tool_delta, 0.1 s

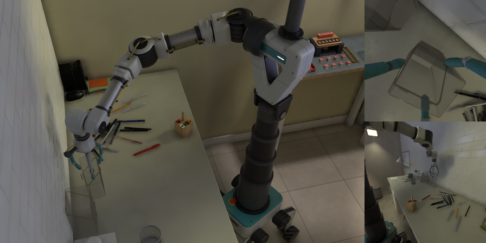R -369 1382 1053, 0 100 0, -37 0 93, 77, tips 0 -44 199, 39 22 199, -39 22 199. Base. Camera 1554, 0 72 69, 100 0 0

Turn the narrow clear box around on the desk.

R500500484500500500485t500508500i488494499m512494499 B500500500
